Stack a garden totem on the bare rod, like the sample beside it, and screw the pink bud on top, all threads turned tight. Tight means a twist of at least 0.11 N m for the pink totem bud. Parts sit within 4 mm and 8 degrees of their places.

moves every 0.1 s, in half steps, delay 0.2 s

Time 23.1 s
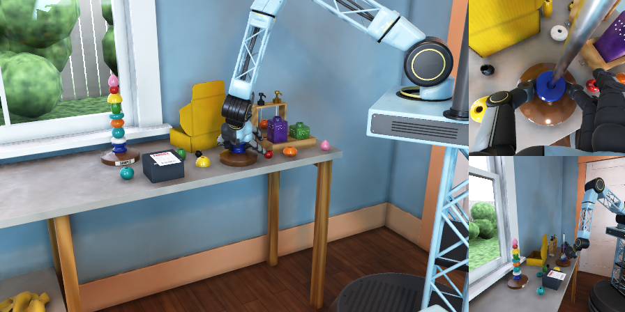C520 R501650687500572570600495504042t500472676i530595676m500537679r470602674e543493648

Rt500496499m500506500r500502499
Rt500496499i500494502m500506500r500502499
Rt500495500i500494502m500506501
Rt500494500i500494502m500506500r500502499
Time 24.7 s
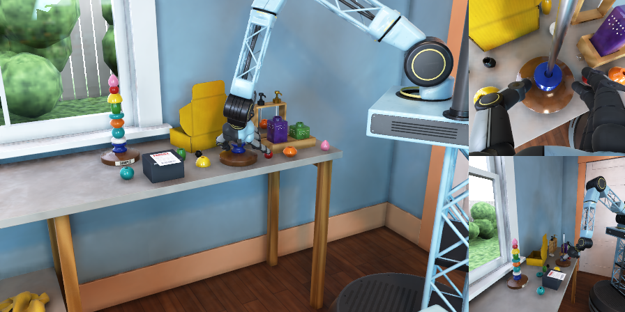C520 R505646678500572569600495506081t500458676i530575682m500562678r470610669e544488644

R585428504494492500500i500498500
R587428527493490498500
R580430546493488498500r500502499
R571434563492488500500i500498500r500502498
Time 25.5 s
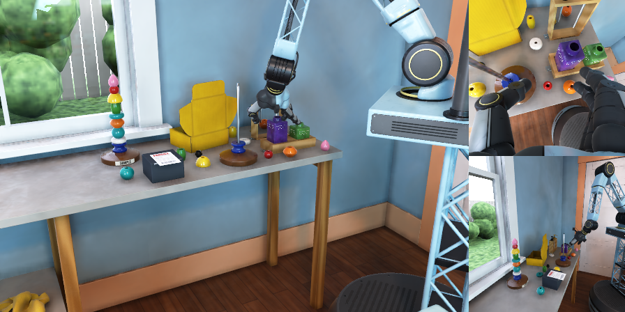C520 R531620691490578561598496522083t500458676i530571682m500564678r470612667e578457648

R454484601492486500500r500502498
R440498598492486500500i500498500r500502498
R431510590492486500500r500502498
R427522586493486501500r500502498
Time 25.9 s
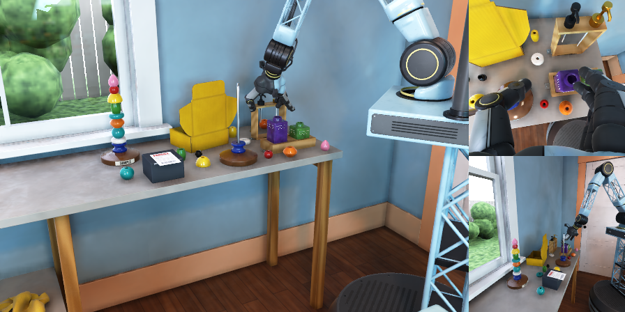C520 R524617712485582555595497532083t500458676i530569682m500564678r470610669e584457655

R432538580493486501500i500498500r500502499
R437558573493486501500r500502499
R450576561494488500500
R465590542496490501500i500498500r500502499
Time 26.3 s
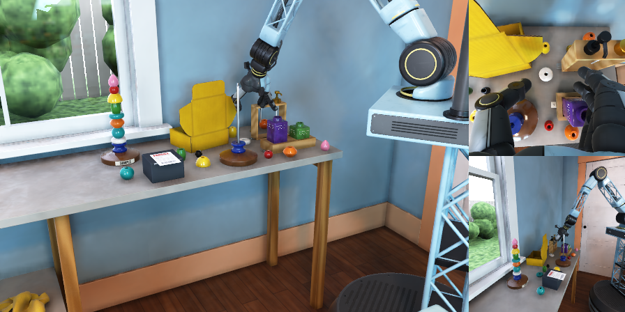C520 R510624728480585548591498541083t500457676i530567682m500564678r470608671e578466666

R479586524496492501500r500502499
R491568511r500502499
R497542503
R499520499r500502499
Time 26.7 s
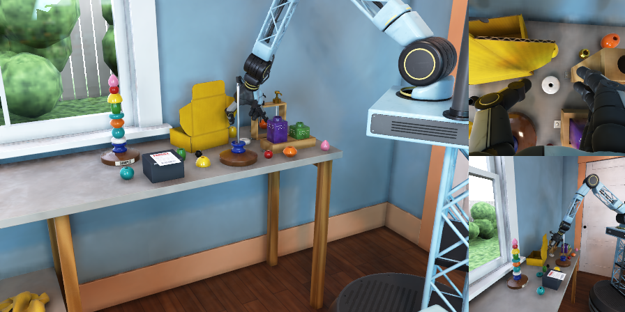C520 R505641734478587544589500546083t500457676i530565682m500564678r470610669e570479676

hold
hold
Rr500502499
Rr500502498
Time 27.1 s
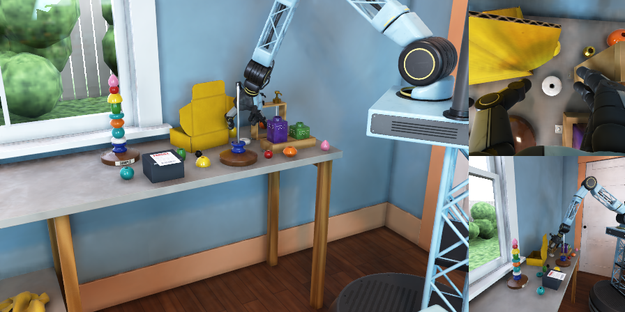C520 R505642734477587544589500546083t500457676i530565682m500564678r470611668e570481678

Rr500502499
hold
Rr500502499
Rr500502498
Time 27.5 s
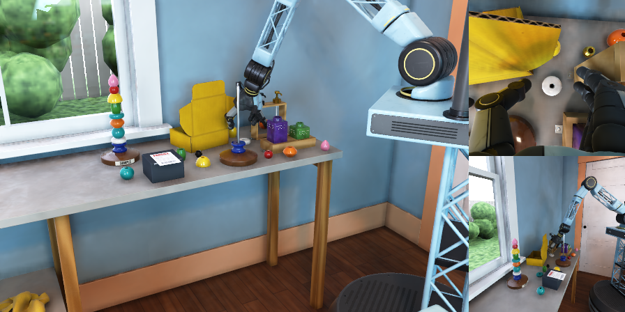C520 R505642734477587544589500546083t500457676i530565682m500564678r470613667e570481678

Rr500502498
R499502499500498500500r500504497
R497514497497494497500r500505497
R497530497496490493500
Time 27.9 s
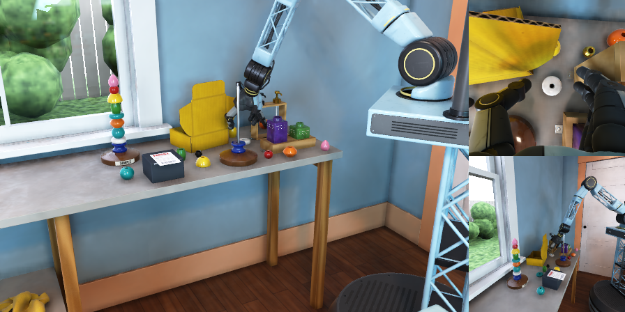C520 R505643734477587544589500546083t500457676i530565682m500564678r470611669e570481678

R497546497496490493500r500504497
R499554496r500505496
R501552499r500505496
R500546500r500504496
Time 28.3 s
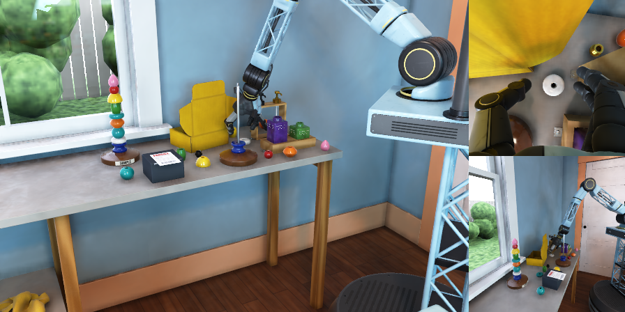C520 R505652733478589541586498551083t500457676i530565682m500564678r470617663e566486680

R500540500
R500534500
R500518500r500504496
Rr500505496
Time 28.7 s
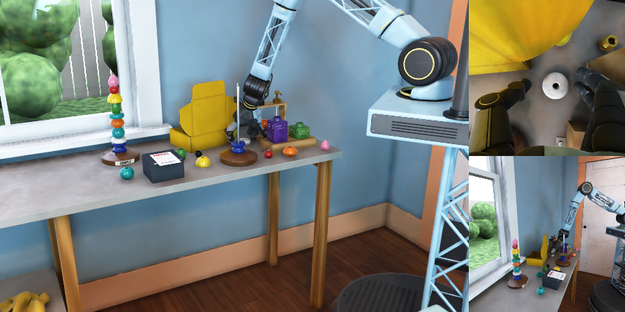C520 R504659733478588541586498551083t500458675i530565682m500564678r470616664e565493686

Rr500505496
Rt500499501
Rr500504496
Rm500488501r500504496
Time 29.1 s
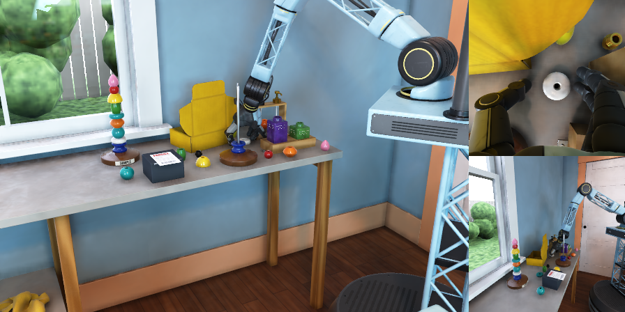C520 R505659733477588541586499551083t500458675i530565682m500564678r470620662e565493687

Rt500508500
Rt500514499m500488500r500504496
Rt500515499m500488500
Rt500515498m500488499r500504496
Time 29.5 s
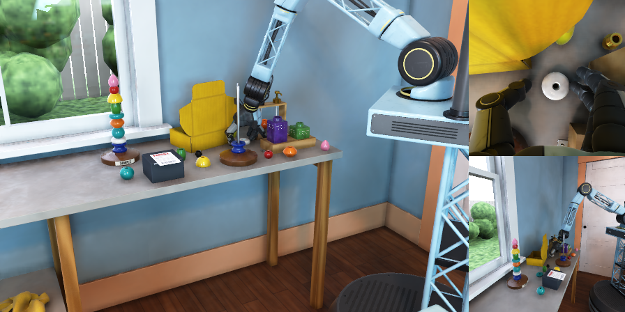C520 R504659733477588541586499551065t500464676i530565682m500552679r470618663e565493687

R503504500t500513498m500488499r500504496
Rt500507499m500488499
Rt500501500m500488499r500504496
Rt500495500
Rt500489500r500504496
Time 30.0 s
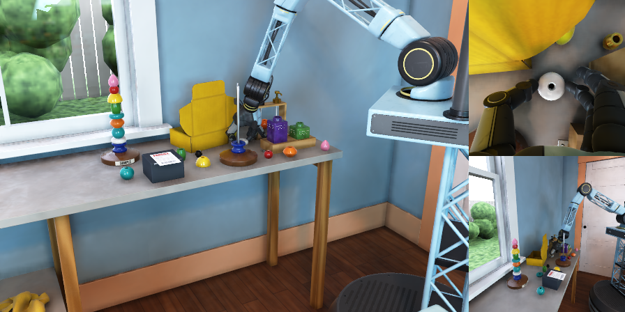C520 R505659733477588541586499551051t500471675i530565682m500545678r470617664e565493687

Rt500486500
R499504499t500485501r500505496
Rt500489501m500493498r500505496
Rt500496502m500494499
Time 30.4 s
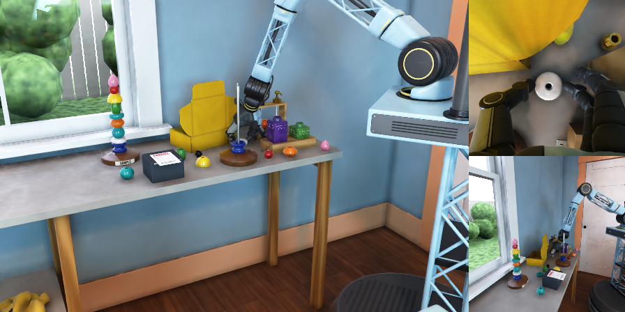C520 R505659734477588541586498551054t500460675i530565682m500537678r470616664e565493687

Rt500504503m500494499r500504496
Rt500508503m500493499r500504496
Rt500510501m500493498
Rt500515499m500492498r500504496
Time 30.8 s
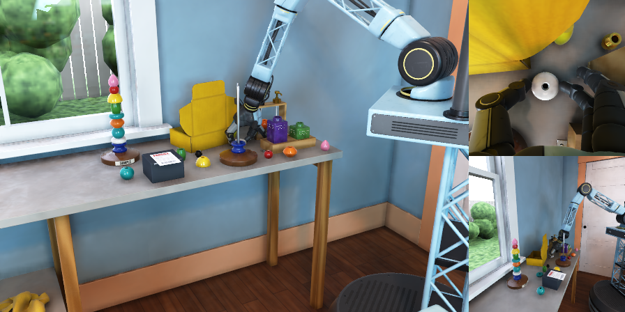C520 R505659733477588541586499551051t500460677i530565682m500534677r470618663e566493687

Rt500518496
Rt500518495r500504496
Rt500515495r500504496
Rt500512496
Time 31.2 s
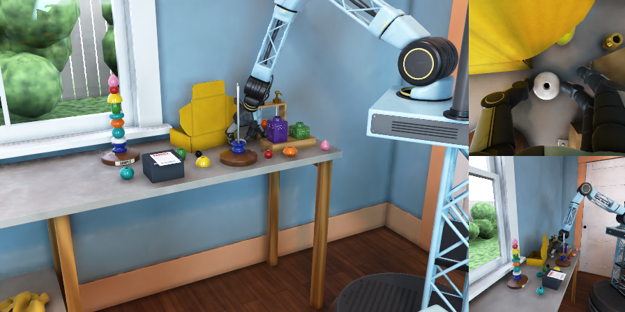C520 R504659733477588541586499551049t500465677i530565682m500537677r470616664e566493687

Rt500510496r500505496
Rt500509496r500505496
Rt500508496
Rr500504496
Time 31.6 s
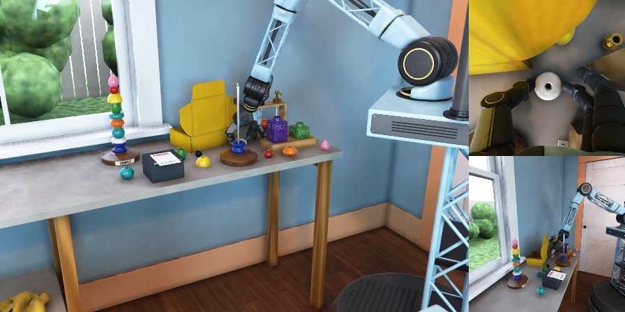C520 R504659733477588541586498551049t500465676i530565682m500538677r470618663e565493687

R503502500r500504496
R503486500
R501464499
R500430497t500500502r500504496e515446462
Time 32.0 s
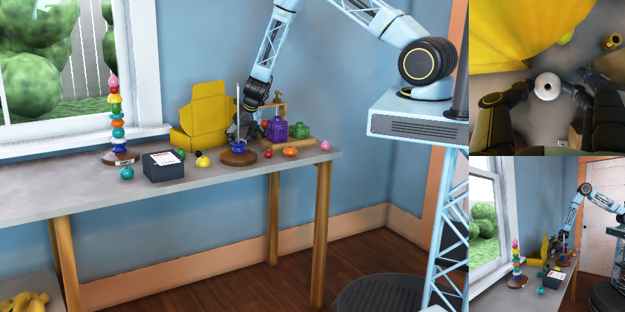C520 R504659733478588541586498551049t500465675i530565682m500537677r470617663e565493686

R498406491t500495503
R496392487
R495390483r500505496
R497390479t500499500r500505496
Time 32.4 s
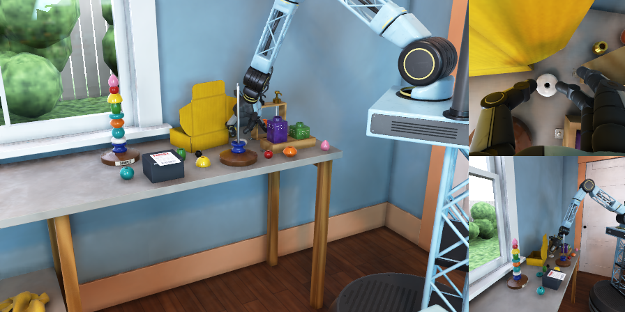C520 R504642732477588541586498551037t500466676i530565682m500526675r470616664e568480676

R497390476
R499390472500502500500r500504496
R500392470500504500500r500504496
R502392466500508500500r500504496
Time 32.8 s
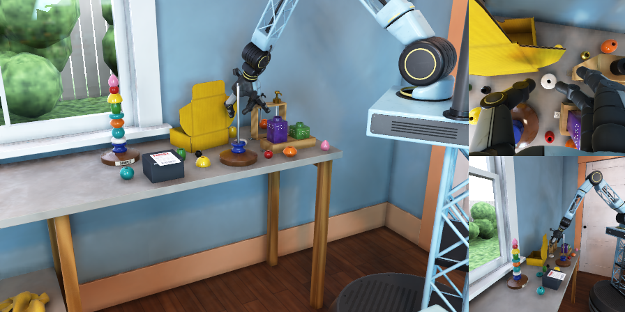C520 R504620727478588542586498551038t500465676i530565682m500526675r470621661e580465668

R506394465499510499500r500504496
R512396460499512499500
R516400455499514499500
R522404447499516499500r500504496
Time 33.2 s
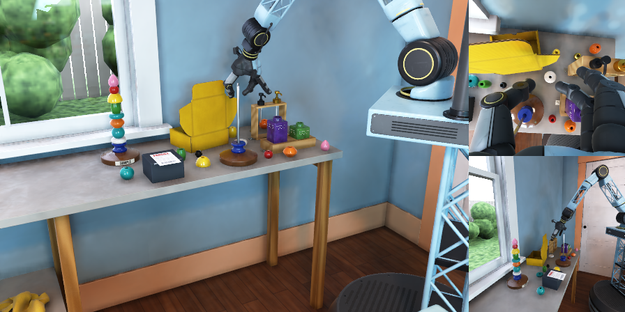C520 R504601721480588543589498546038t500465676i530565682m500526675r470619662e593454661

R527410440500516500500r500504496
R526422428500516500500
R521436413499516499500r500504496
R508454401499516499500
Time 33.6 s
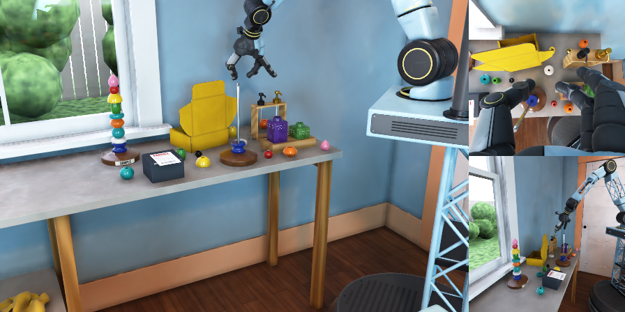C520 R510581709484588545593498535038t500465676i530565682m500526675r470618663e604445649

R495474394499516499500r500504496
R484498396499514499500
R475518401499512499500r500504496
R477530427500508500500
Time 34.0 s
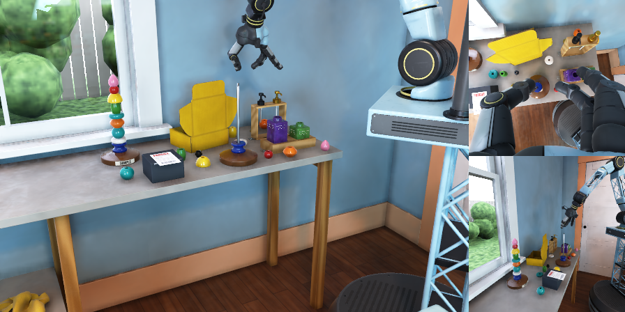C520 R510574688489588546597498526038t500465676i530565682m500526675r470616664e607442640

R483530451500504500500r500505496
R491520476r500505496
hold
Rr500504496
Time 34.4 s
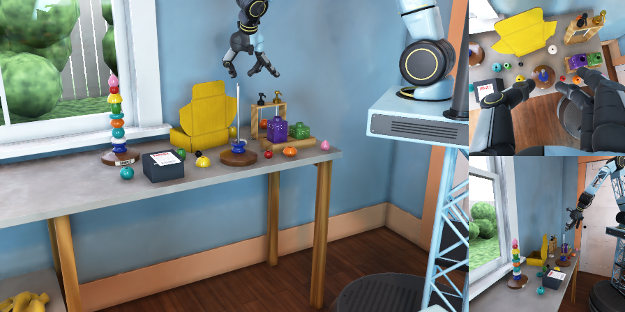C520 R507579677491588547598498522038t500465676i530565682m500526675r470617664e600444639

Rr500504496
hold
Rr500504496
hold
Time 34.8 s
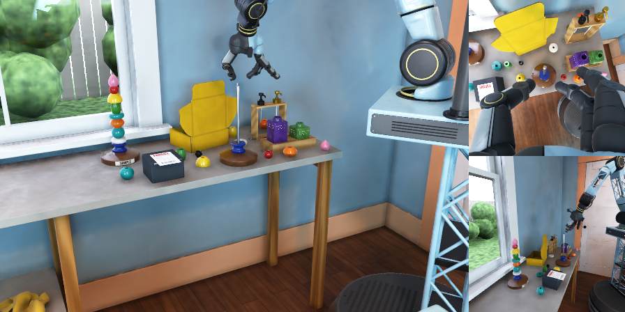C520 R506580677491588546598498522038t500465676i530565682m500526675r470617663e600444639

Rr500504496
Rr500504496
hold
Rr500505496
Rt500485500i500497499m500512502r500505496
Ri500490501
Rt500487500i500489501m500512502r500504496
Rt500493500i500490500m500512502r500504496
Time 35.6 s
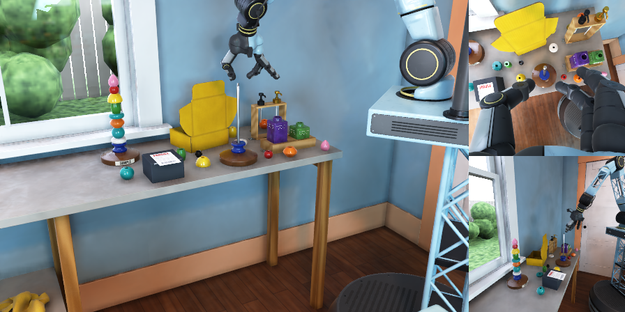C520 R506580677491588546598498522055t500456676i530562682m500534677r470620662e600444639

Rm500512501
Ri500496499m500510500r500504496
Ri500496499
Ri500496499r500504496
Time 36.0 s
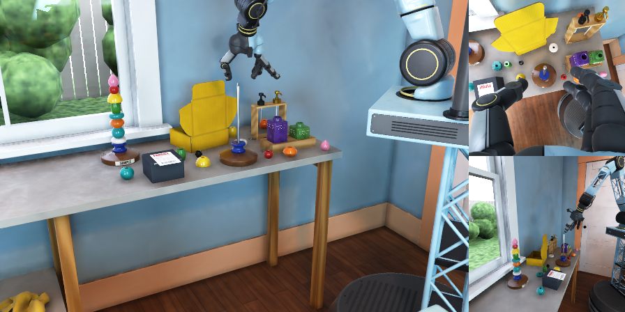C520 R506580677491588546598498522073t500450676i530552682m500547678r470619662e600444639

Ri500496499r500504496
Ri500496499
Ri500496499r500504496
Ri500496499
Ri500497498r500504496
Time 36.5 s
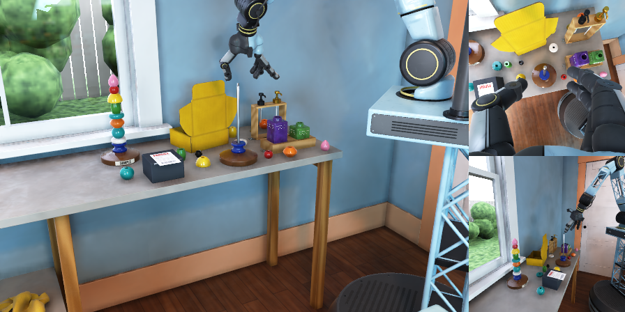C520 R506580677491588546598498522078t500450676i530544680m500551678r470616664e600444639

R501500501i500497498
R498502518i500497498r500505496
R492506542r500505496
R488516573500494500500
R488524597500486500500r500504496
R495534607500476500500r500504496
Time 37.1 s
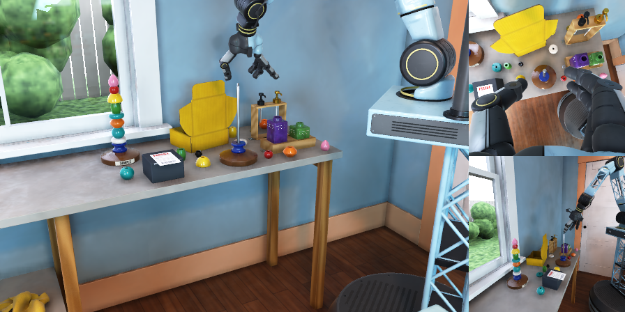C520 R505580682491588546597498522078t500450676i530540678m500551678r470619662e599445642

R500542610500470500500
R508552607501470501500r500504496
R512562603500472503500
R514576587500480503500r500504496
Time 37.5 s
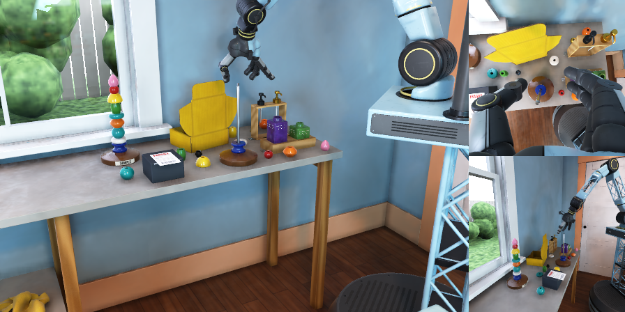C520 R504588703485589544593497538078t500450676i530540678m500551678r470618663e597449654

R513586577501488501500r500504496
R510598564
R505604553r500505496e433552536
R502610544r500505496e425558528
